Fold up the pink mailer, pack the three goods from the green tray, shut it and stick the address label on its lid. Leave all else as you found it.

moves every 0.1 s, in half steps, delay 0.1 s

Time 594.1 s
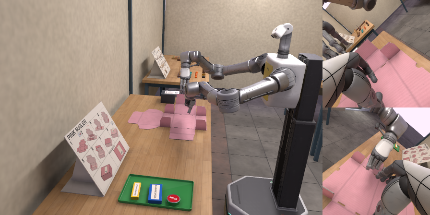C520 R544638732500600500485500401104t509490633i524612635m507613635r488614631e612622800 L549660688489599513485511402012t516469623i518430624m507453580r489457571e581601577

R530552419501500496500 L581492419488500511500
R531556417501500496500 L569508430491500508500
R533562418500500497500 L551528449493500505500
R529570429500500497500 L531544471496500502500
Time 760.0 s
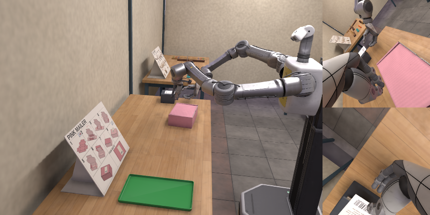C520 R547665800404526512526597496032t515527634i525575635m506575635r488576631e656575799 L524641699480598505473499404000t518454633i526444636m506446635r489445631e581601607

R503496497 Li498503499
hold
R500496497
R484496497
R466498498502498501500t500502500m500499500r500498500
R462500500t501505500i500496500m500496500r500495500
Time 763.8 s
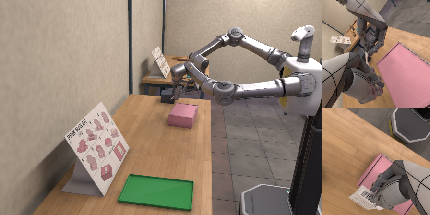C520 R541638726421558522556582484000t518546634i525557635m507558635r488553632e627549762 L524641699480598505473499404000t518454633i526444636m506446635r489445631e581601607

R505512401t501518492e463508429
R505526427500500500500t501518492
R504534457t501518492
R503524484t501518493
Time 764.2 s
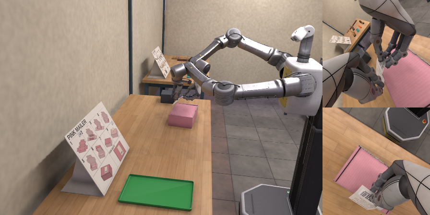C520 R541642708422559523556581484000t518546634i525557635m507557635r488553632e619549748 L524641698480598505473500404000t518454633i526444636m506446635r489445631e581601607

R503508497t501518493
Rt501518493
Rt501518493
Rt501518492
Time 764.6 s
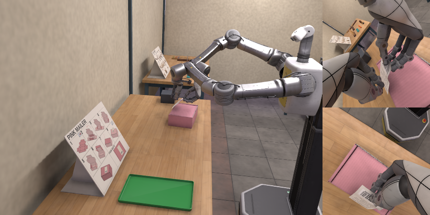C520 R541645707422559522556581484000t518546634i525557635m507557635r488553632e618551746 L524641699480598505473500404000t518454633i526444636m506446635r489445631e581601607

Rt501518492
R503500503t501518492
R503500505t501518493
Rt501518493
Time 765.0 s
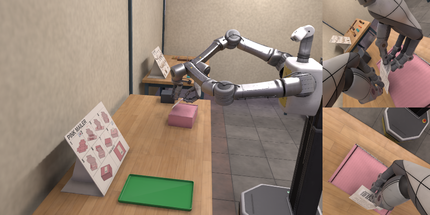C520 R541645707422559522556581484000t518546634i525557635m507557635r488553632e618551746 L524641698480598505473500404000t518454633i526444636m506446635r489445631e581601607

Rt501518493
Rt501518493 Li499504499
Rt501518492
R504500498t501518492
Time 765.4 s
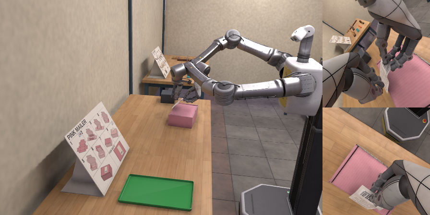C520 R541645707422559522556581484000t518546634i525557635m507557635r488553632e618551746 L524641699480598505473500404000t518454633i526444636m506446635r489445631e581601607

R512510494t501518492
R522518492t501518493 Li499503499
R526524493t501518493
R526528493t501518493 L505504507
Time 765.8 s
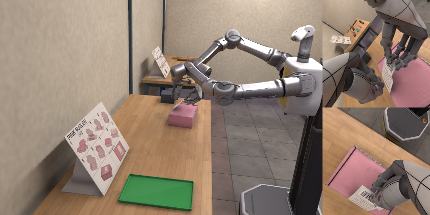C520 R544648706422559522556581484000t518546634i525557635m507557635r488553632e618551746 L524641699480598505473500404000t518454633i526444636m506446635r489445631e581601607

R523534493t501518492 L513524528
R521534494t501518492 L522546549
R517534495t501518492 L524562556e511526547
R513528497t501518493 L519566546
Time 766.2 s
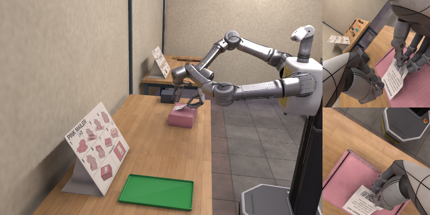C520 R548655705422558522556581484000t518546634i525557635m507557635r488553632e617553745 L527648706480598505473500404000t518454633i526444636m506446635r489445631e582604611

R508516499t501518493 L513560526
Rt501518493 L508550506
Rt501518493 L504532498
Rt501518492 L503518497
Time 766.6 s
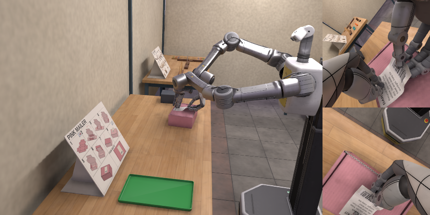C520 R549658705422559522556581484000t518546634i525557635m507557635r488553632e616555744 L529661711480598505473500404000t518454633i526445636m506446635r489445631e584610617

Rt501518492 L503516497
R501498498t501512496i498493497m499495498 L501518496
R501496498t500503499i500498499m500499499 L501518496
R501494498t500499500i500501500m500501500 Li500501500
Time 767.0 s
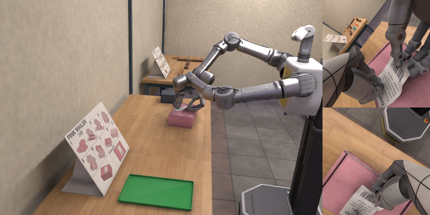C520 R549658705422558522556581484000t518545634i525557635m506558635r488553632e616555744 L529661711480598506473500404000t518455633i525446636m506446635r489445631e585611617

R501492498r500501500
R504492498t500499500i500501500m500501500r500502500 Lt501498499i500499500
R507492498t500499500i500501500r500502500 L501516496i500499500
R507492498t499497500i500504500m500503500r500504500
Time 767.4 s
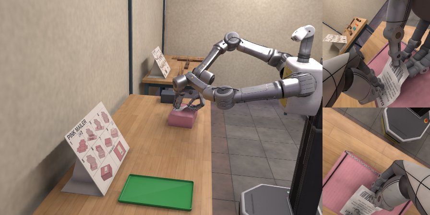C520 R549657705422559522556581484000t517544634i526560636m507560636r488554632e616555744 L529661711480598506473500404000t517457633i525448635m506446635r489445631e585611617

R510492498t499492500i500508499m500507499r500508500
R514494496t498490500i500512499m500512499r500510499
R518496494t499492500i499510498r500508499 Lt502488496i500502499m500503498r500501499
R521496494t499495500i499508499m499506499r500509500 Lt505475489i498510495m500507496r500503499
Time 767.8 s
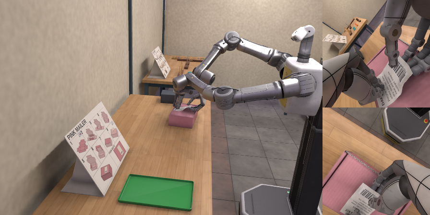C520 R550657705422558522556581484019t516535634i526570635m507570635r488563631e616554744 L529661711481598506473500404000t517457633i525448635m506446635r489445631e585611617

R521496494i499504499m500499500 Lt507465482i496515491m500509494r500504498
R522496495i499502500m500497500 Li495515492m500508496
R526496493i500499500m500496500
R526496493i501495501 Lt507469484i497519490
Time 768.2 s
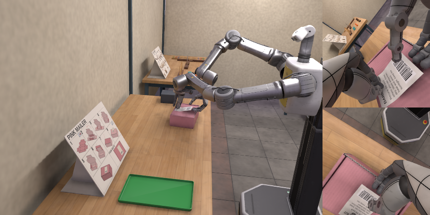C520 R554656703422558522556581484025t516532634i524575634m507571635r488570631e617552744 L529661710480598505473500404000t518453632i523445635m507449633r489449629e585611617

R536498490i501495501e505482491 Lt504468484i498521490
R539496490e505480491 Lt504468484
R525496494e502490494 Lt504468484i497520490
Lt505477489i497515493m498504498r500499501
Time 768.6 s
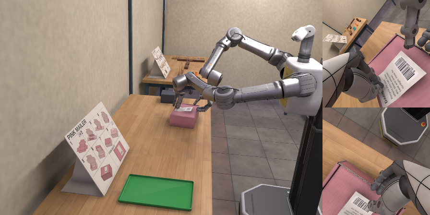C520 R561655701422558522556581484022t516532634i525570635m506569635r488571631e618548743 L529661711480598506473500404000t518452633i524445636m507449634r489449629e585611617

Lt503488494i499509496m498501499r500498501
R500500500 Lt501494496i500505498m499499500r500498501
Lt500500499i501502500m500497501r500498501
Lt500502499i501500500r500498501
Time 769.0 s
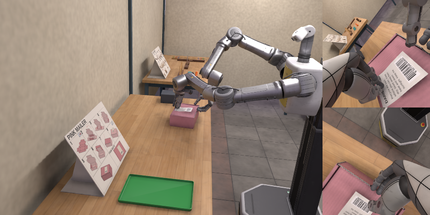C520 R561655702422559522556581484021t516532634i525570635m506569635r488571631e618547742 L529661711480598506473500404000t518454633i525446635m505448634r489447630e585611617

R507496498t499497500i500503500m500503500r500502500 L505512494i501498501
R528482491t499494500i500506500m500506500r500506500 L512494492t500499499m501499500
R554468484t499491500i500509500m500509500r500509500 L523476488m501500500
R573458479t498490500i500510500m500511500r500510500 L542480483
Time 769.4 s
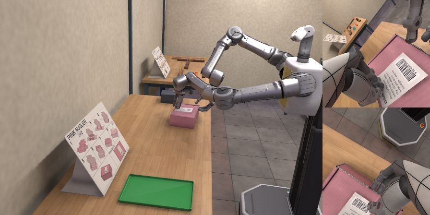C520 R566652700422559522556581484033t515526634i525576635m506575635r488576631e620543742 L530660710480598505473500404000t518456632i526444636m506446635r489445631e584611614

R580454477t498489500i500511500m500511500r500511500 L555496483t503486494i498508496m500504498r500502499
R573458479t498489500i500511500m500511500r500511500 L540514489t506473488i496516492m499508496r500503499
R558468485t498489500i500511500m500511500r500511500e518466491 L517522495t506473487i496515492m499508496r500503499
R531482494t498489500i500511500m500511500r500511500e508482493 L503516500t503484493i496509496m500505498r500501500
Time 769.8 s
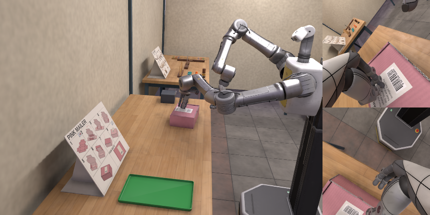C520 R580644696422558522556581484057t513514634i525588635m506588635r488589631e625534740 L538660707480598505473499404000t519449630i529446635m506449634r489448630e584614607

R510494498t498489500i500510500m500511500r500510500e501498498 L503502500t501497498i495503499m501500500r500499500
Rt498489500i500510500m500510500r500510500e497506503 L511486496t499506501i497499501m501496502r500497501e496492492
Rt498489499i500510500m500510500r500510500 L525476494t499508502i499499501m500496502e497490482
Rt498490499i500509500m500511500r501510500 L543482488m500496502e500500472
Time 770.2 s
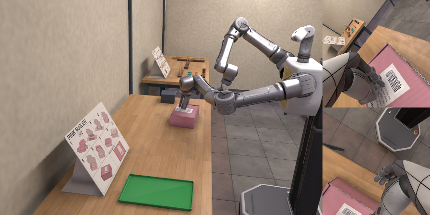C520 R582643696422559522556581484086t510500634i525602636m507602635r488602631e626532739 L539660707480598505473500404000t519450630i527443636m506450633r489446630e584614606

Rt499491499i500508499m500509500r501509500 L554500484e504512467
Rr500506500 L537516489t499505501
Ri500503500 L517522495
Rm500501500 L504516501
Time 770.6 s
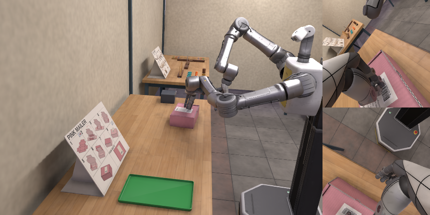C520 R583643695422559522556581484104t509490633i525611635m507612635r489613632e626531739 L547661705480598505473500404000t518452630i527442637m506450633r489446631e585615600

L503498500
L501468496
L498436486t499503501i501498500m500497501r500498501
L496424461t497516504i502485503m500488503r500486504
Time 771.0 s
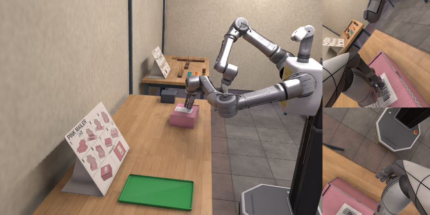C520 R582643696422559522556581484104t509490633i525612635m507613635r488613632e626531739 L547657704480598505473500404000t518455631i527443637m506447635r489445631e585615599

L494432434t493540504i501460502m501459504r500462505
L491442413t492549501i499455499m500448500r500449500
L489452406t494537498i498467496m500461498r500463497
L487458405t497521497i498476495m499481497
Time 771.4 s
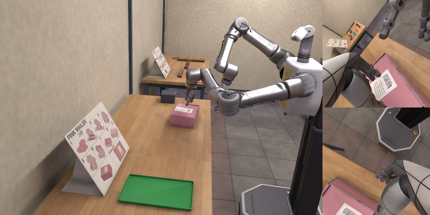C520 R582643695422559522556581484104t509490633i525612635m507613635r488613632e626531739 L546644689479598505473500404079t510499635i527405639m507401638r488401635e584608588

L487460407m500491498r500491497
L491466416m500495499
L494472431
L497484462i499500500
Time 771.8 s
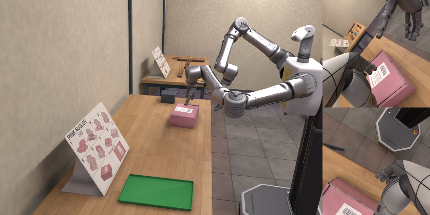C520 R582643695422559522556581484104t509490633i525612635m507613635r488613632e626531739 L543636669479598506473500404104t509512633i526387635m506388636r488387631e587603570

L499494489t500499500
hold
L503498503
hold
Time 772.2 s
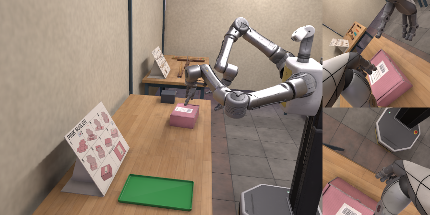C520 R582643695422559522556581484104t509490633i525612635m507613635r488613632e626531739 L542635668480598505473500404104t509511633i525387635m506387636r488387631e588603569

R504498501
L503498503
R504498501 L505498504
hold
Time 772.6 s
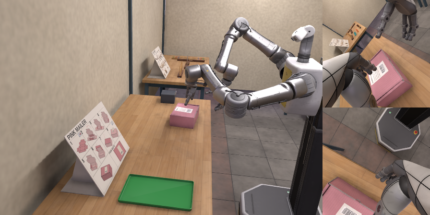C520 R583643695422559522556581484104t509490633i525612635m507613635r488613632e626531739 L543635668480598505473500404104t509511633i525387635m506387636r488387631e587603569

hold
L502498501
hold
hold
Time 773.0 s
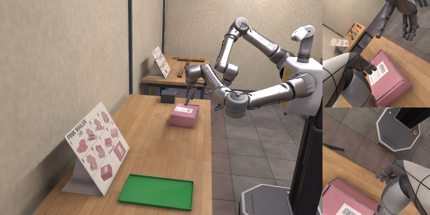C520 R583643695422559522556581484104t509490633i525612635m507613635r488613632e626531739 L543635668480598505473500404104t509511633i525387635m506387636r488387631e587603569

hold
hold
hold
hold
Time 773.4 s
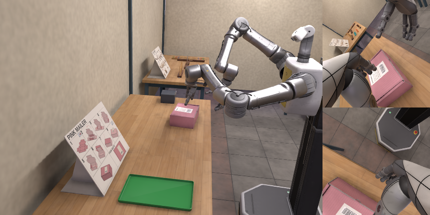C520 R583643695422559522556581484104t509490633i525612635m507613635r488613632e626531739 L543635668480598505473500404104t509511633i525387635m506387636r488387631e587603569

done
